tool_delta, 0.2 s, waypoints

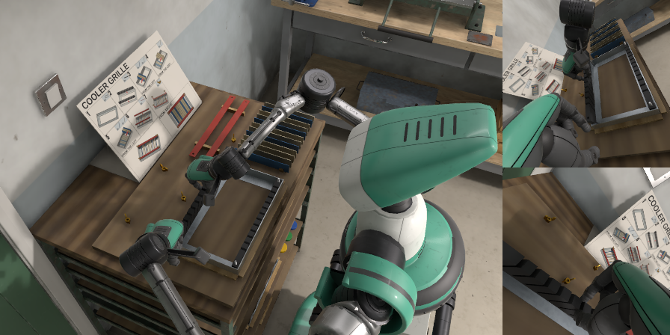R -123 971 770, 6 97 22, -91 -4 41, 4, tips 16 33 124, 16 58 126, 7 45 63, -10 43 56, -22 42 51. L -157 880 511, 2 100 5, -8 6 -100, 12, tips 15 -28 124, 15 -66 126, 7 -44 74, -10 -40 66, -21 -39 60. Base. Camera 1080, 1 75 66, 100 -1 0

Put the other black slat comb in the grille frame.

R495501500501503502496t500519493i503480492m500500500r500499500l501500500 L501499500500500500501t500500500i500500500m500500500r500500500l500500500 B500500500
